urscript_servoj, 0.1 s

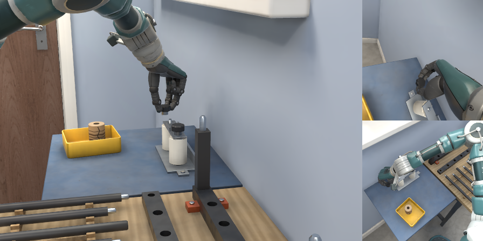R joints -48 133 42 111 81 -39 50, 560 -153 898, 0 0 -100, 96 29 0, 22, tips 15 29 124, 24 65 125, 7 66 126, -9 41 58, -21 40 53. Torso joints 562. Base. Camera -19 -1125 1197, 52 80 -29, 84 -54 0
servoj([-0.8451, 2.3190, 0.7251, 1.9454, 1.4137, -0.6757, 0.8793])
rq_move(197)
set_thumb([0.015, 0.029, 0.124])
set_index([0.024, 0.065, 0.125])
set_middle([0.007, 0.066, 0.126])
set_ring([-0.009, 0.041, 0.058])
set_little([-0.021, 0.040, 0.053])
set_torso([0.562])
set_base([0.000, 0.000, 0.0000])

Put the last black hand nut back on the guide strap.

servoj([-0.7541, 2.1828, 0.7150, 1.9490, 1.6024, -0.7178, 0.5647])
rq_move(237)
set_thumb([0.016, 0.045, 0.120])
set_index([0.023, 0.059, 0.124])
set_middle([0.006, 0.057, 0.122])
set_ring([-0.010, 0.042, 0.057])
set_little([-0.021, 0.040, 0.052])
set_base([0.000, 0.000, 0.0002])
